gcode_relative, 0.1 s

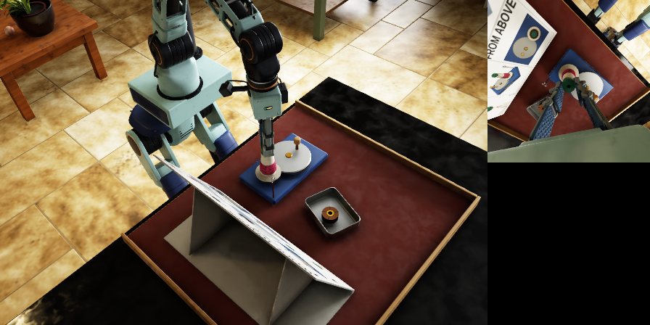R 497 -83 1076, 1 0 -100, -82 57 0, 27. Base. Camera 1051 -626 1853, -52 44 -73, 70 71 -8

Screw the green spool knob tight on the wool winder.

G91 G1 X-0.3 Y0.1 Z-0.3 A0.0 B0.0 C-11.1 S21.2
